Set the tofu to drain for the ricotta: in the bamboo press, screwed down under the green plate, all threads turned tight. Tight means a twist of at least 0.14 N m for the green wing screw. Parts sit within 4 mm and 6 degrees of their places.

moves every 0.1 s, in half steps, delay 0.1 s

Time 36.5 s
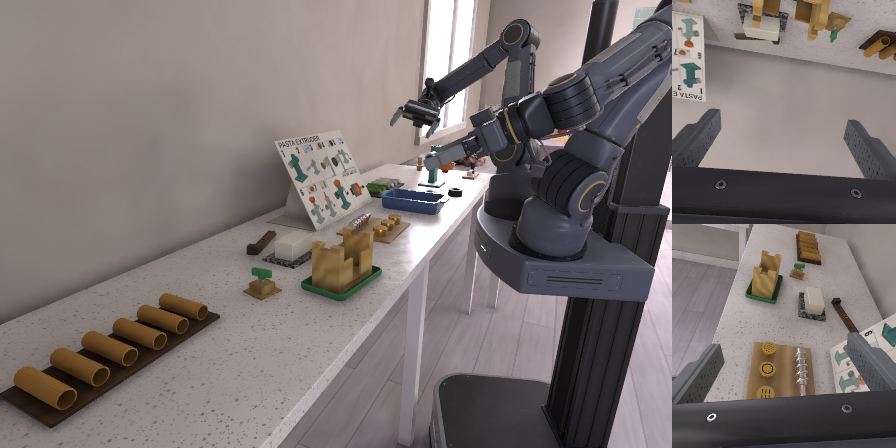C518 R557535587453542422412474539110e635469590 L545535447422546542456507411110e653472452

hold
B499499495
B495496482
B491493465
R504498502 L504498502 B486489449
B483487437
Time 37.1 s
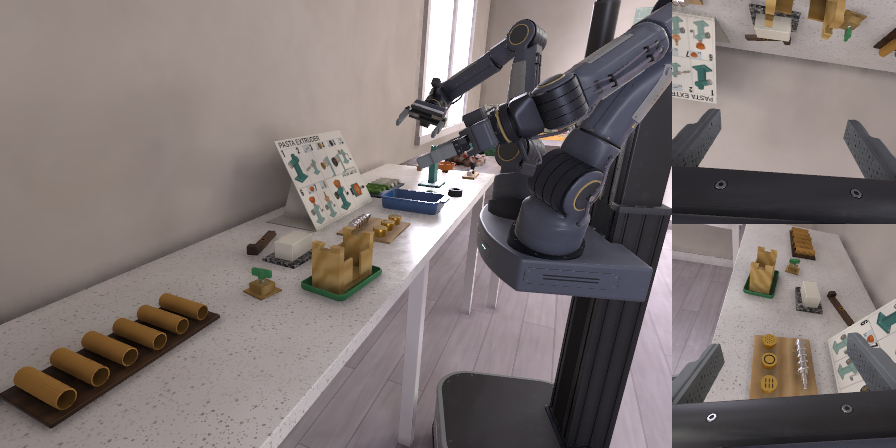C518 R564535594448542425414474545110e641469591 L544535454425546547450507414110e652472453

B481486431
B481487430
B482487436
B486489446
B490492461
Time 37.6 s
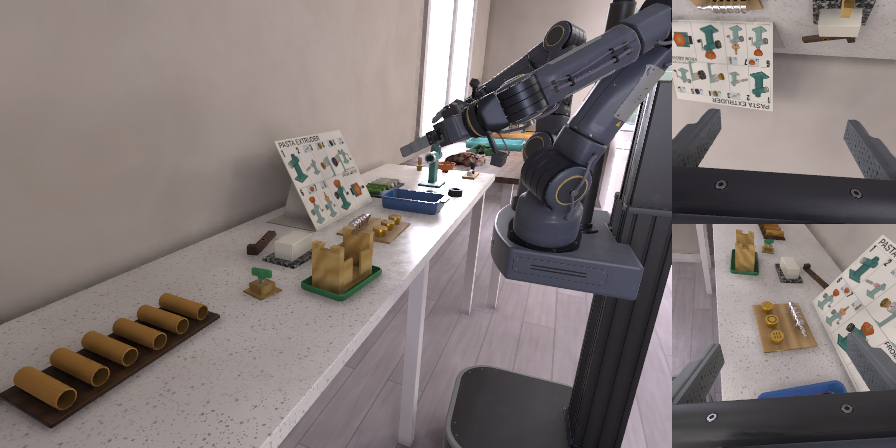C518 R594535613433542438426474562110e670469593 L544535481437546562433507427110e649472456

B495496478
R497500496
hold
hold
hold
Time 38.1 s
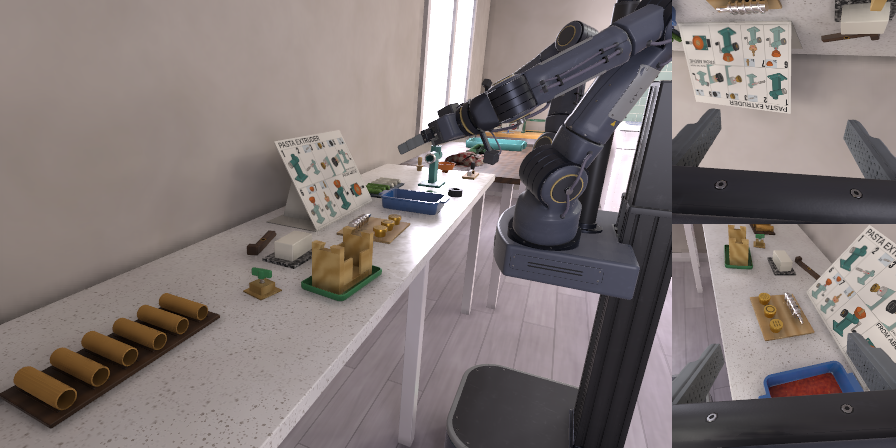C518 R605535618429542443431474568110e679469593 L545535490442546567427507432110e648472458

L500500500
L492504503496502500500
L479512505488504501500
L462522508479510501500
L447530512470514501470
L437536515466516501500
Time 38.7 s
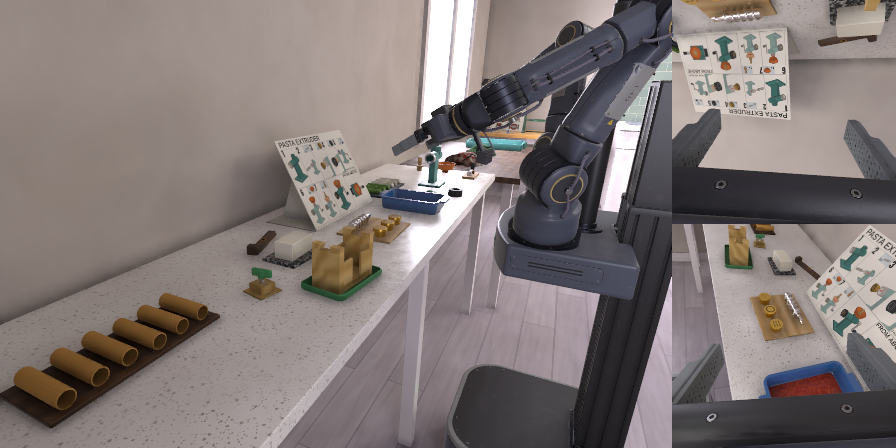C518 R605535618429542443431474567110e679469593 L541537491443551565425501434110e643470456

L436538517466516501500
L437540515466518501500
L435542514464520500500
L435542514465520498500
L437540514467520499500
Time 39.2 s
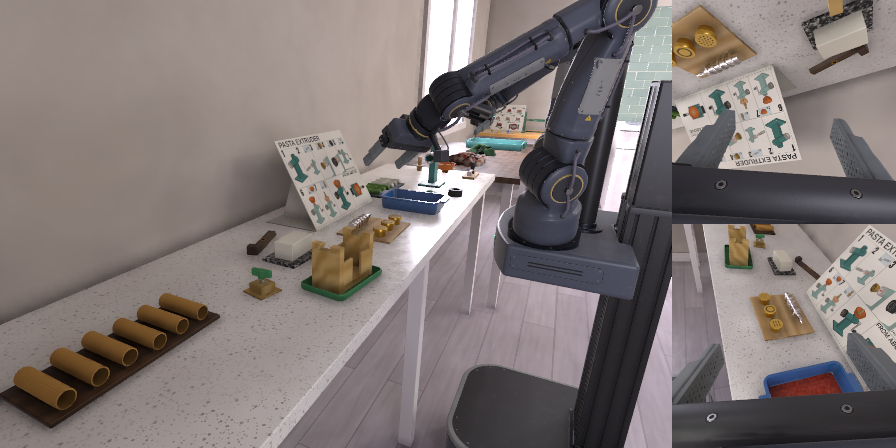C518 R605535618429542443431474568110e679469593 L526546495452567556416484447084e619468454

L439542514468522497500
L439544514468524497500
L440544513469526496500
L440544513469526496500
L441544511470526494500
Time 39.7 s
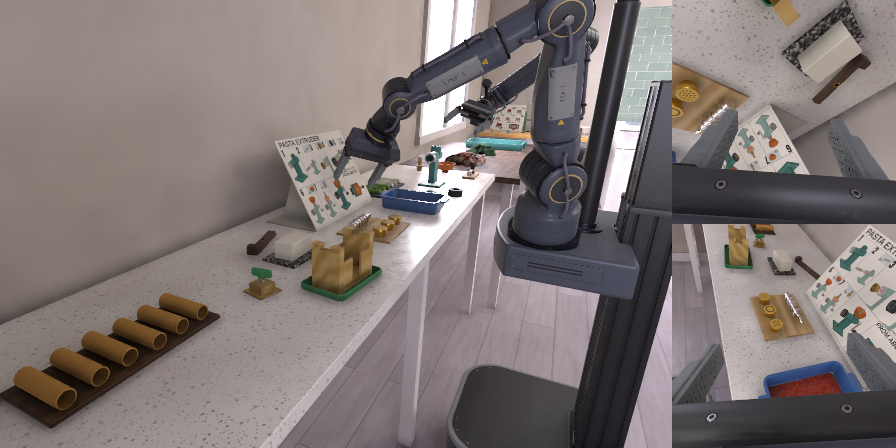C518 R605535618429542443431474568110e679469593 L510558499464583543408474472080e593472453

L442546514470526494500
L443546512472528493500
L443544512473528491500
L441546511474528489500
L445544513474528489500
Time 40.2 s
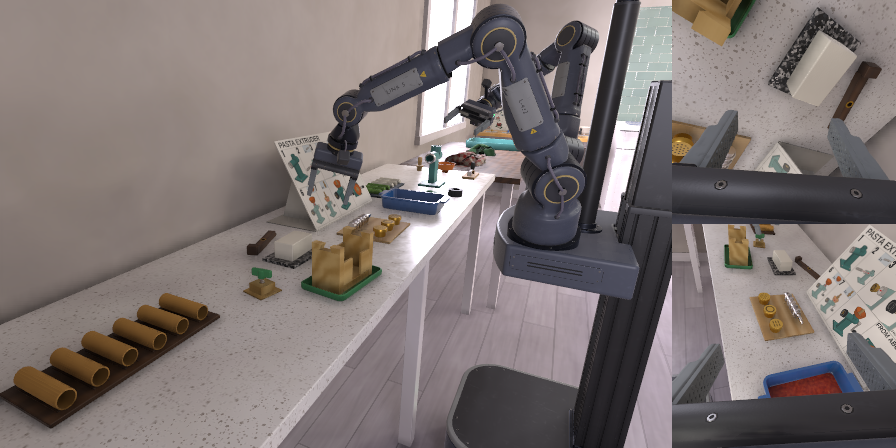C518 R605535618429542443431474567110e679469593 L493571503479595525403478504080e570482460

L445546513477530488500
L445546513477530488500
L445546511479528488500
L450542511479528488500
L463532506485520490500
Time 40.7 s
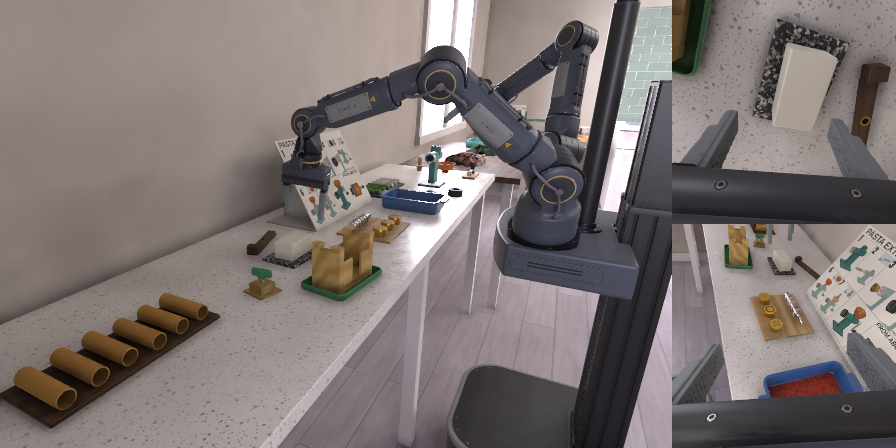C518 R605535618429542443431474568110e679469593 L479581506493599509405490530080e550499473

L475522505489514495500
hold
L498500499500502500500
hold
hold
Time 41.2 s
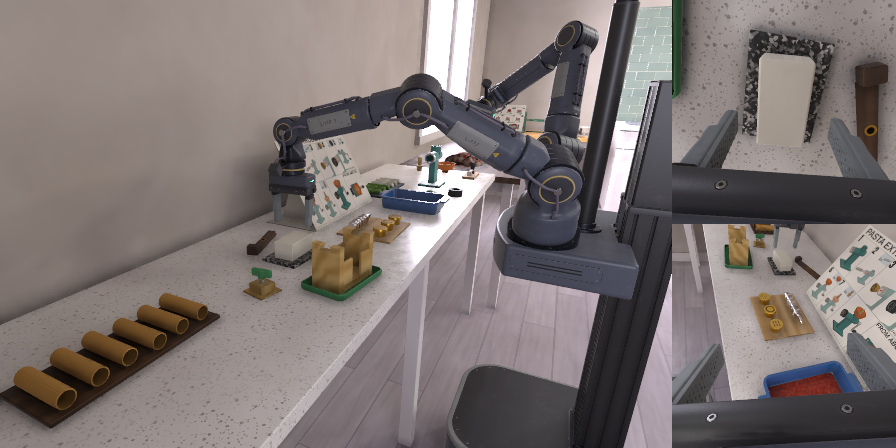C518 R604535618429542443431474567110e679469593 L472588508500600500410500543080e543510481

hold
hold
hold
L503496499
hold
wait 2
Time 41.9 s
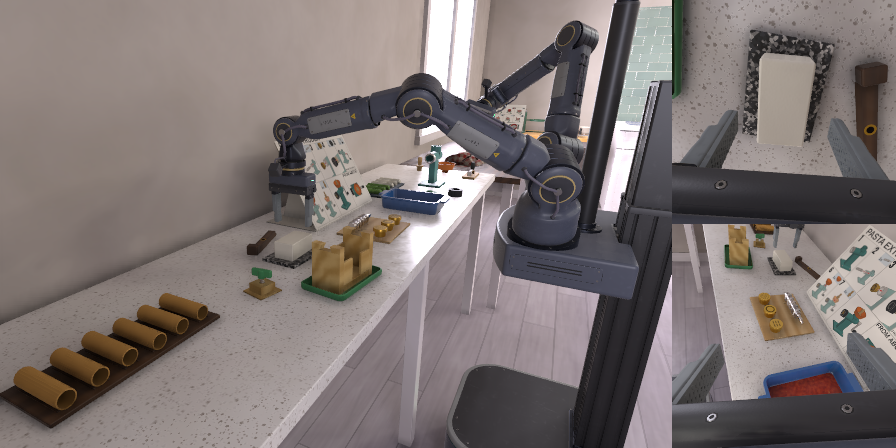C518 R605535618429542443431474567110e679469593 L472588508500600500410500543080e543510480

L503512499
L503528499
L503550499
L503564499
L503566499
L501556498499500502500
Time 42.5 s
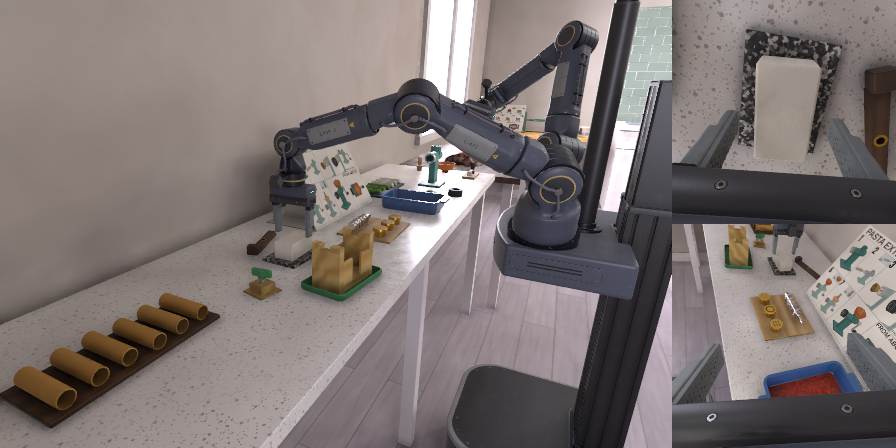C518 R605535618429542443431474567110e679469593 L472597508500600500410500544080e542513481

L501534498e490522497
L503520499
L502506501500500500500
hold
hold
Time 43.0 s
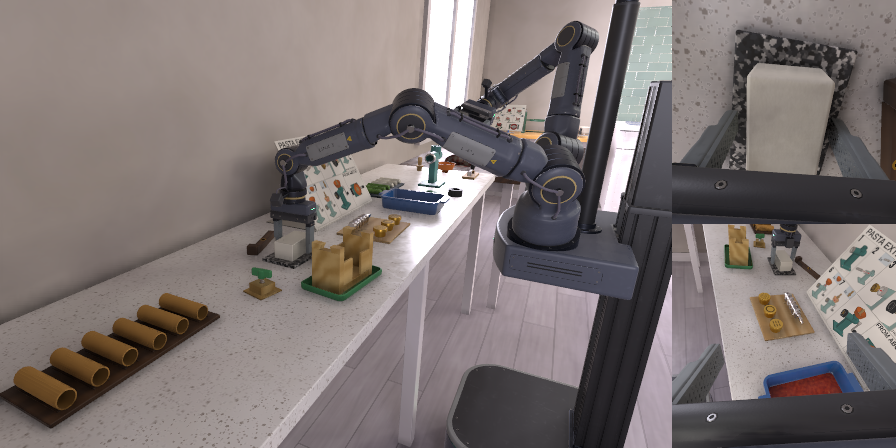C518 R605535618429542443431474567110e679469592 L472606508500600500410500544080e540518480

hold
L503498499500500500464
hold
hold
L501498498
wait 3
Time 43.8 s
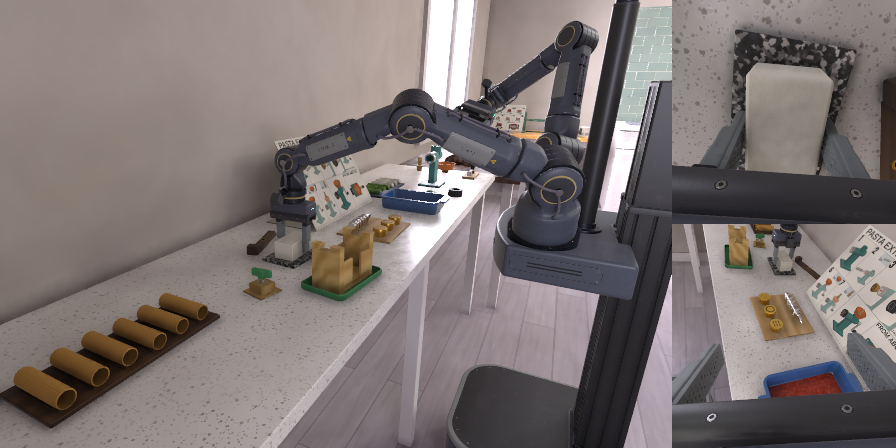C518 R605535618429542443431474567110e679469592 L472605508500600499410500544055e540518481

hold
hold
hold
R503498499487508489500
R503498499461522470500 L503494499500500500497
